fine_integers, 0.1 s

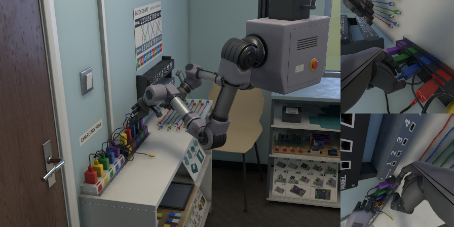R 619 125 132, -32 94 -9, 59 13 -80, 9, tips 16 29 108, 22 63 109, 5 44 74, -11 40 66, -27 38 59. L 564 354 111, 50 60 -63, -59 77 25, 22, tips 20 -29 124, 22 -66 125, 5 -65 125, -11 -32 67, -26 -32 61. Base. Camera -946 1319 785, 74 -58 -34, -63 -78 -3
61942,12469,13183,-14707,-7727,-2368,934,1558,2915,10819,2237,6330,10924,500,4367,7368,-1129,3994,6605,-2712,3794,5894,56398,35391,11149,-6206,22490,6315,2161,1976,-2885,12441,2215,-6572,12472,500,-6520,12540,-1059,-3245,6718,-2588,-3216,6064,0,0,0

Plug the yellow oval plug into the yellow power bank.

61941,12468,13172,-14707,-7729,-2369,977,1554,2896,10819,2246,6322,10928,500,4350,7334,-1140,3990,6588,-2738,3788,5903,55939,34845,11775,-6206,22488,6316,2291,1929,-2890,12450,2210,-6600,12509,500,-6527,12535,-1105,-3265,6747,-2581,-3276,6027,-16,18,1
